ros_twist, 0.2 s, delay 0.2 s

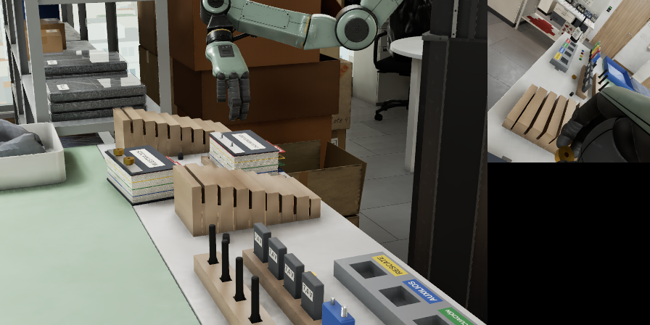R 401 -435 192, 1 1 -100, 74 67 2, 14, tips 20 40 148, 31 73 150, 8 73 149, -13 52 68. Base. Camera 1785 358 583, -83 -46 -31, -48 87 -1

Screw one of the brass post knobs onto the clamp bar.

twist: {linear: {x: -0.083, y: -0.063, z: -0.073}, angular: {x: 0.00, y: 0.00, z: 0.00}}
gripper: {position: 0.000}
thumb: {thumb_x: -0.007, thumb_y: -0.001, thumb_z: 0.001}
index: {index_x: -0.001, index_y: -0.005, index_z: -0.005}
middle: {middle_x: -0.002, middle_y: 0.003, middle_z: 0.005}
ring: {ring_x: 0.000, ring_y: 0.000, ring_z: 0.000}
cmd_vel: {linear: {x: 0.000, y: 0.000}, angular: {z: 0.00}}
